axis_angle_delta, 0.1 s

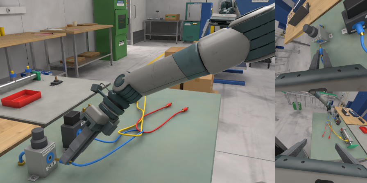R 441 -70 1148, 1 80 -60, 100 1 3, 128. L 595 833 909, 44 54 -72, 16 -83 -53, 14. Camera 132 1232 1310, 48 -81 -33, -86 -51 0

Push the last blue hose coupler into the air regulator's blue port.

right position: 0.0 0.0 0.0; rotation: 0.80 -0.59 -0.08 0.1
left position: 0.4 0.1 -0.1; rotation: 0.32 -0.58 -0.75 1.0; gripper: 0.0
